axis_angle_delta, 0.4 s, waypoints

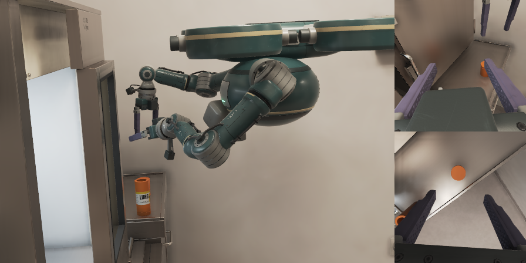R 397 -418 241, 9 -8 -99, -68 -73 0, 80. L 389 -166 278, 50 -82 -27, -85 -52 0, 80. Camera 282 1620 605, -4 -98 -18, -100 5 -5

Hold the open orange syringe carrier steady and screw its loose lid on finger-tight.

right position: 0.0 0.0 0.0; rotation: 0.04 0.99 -0.10 0.1
left position: 0.0 0.0 -1.6; rotation: 0.19 0.87 0.46 0.2
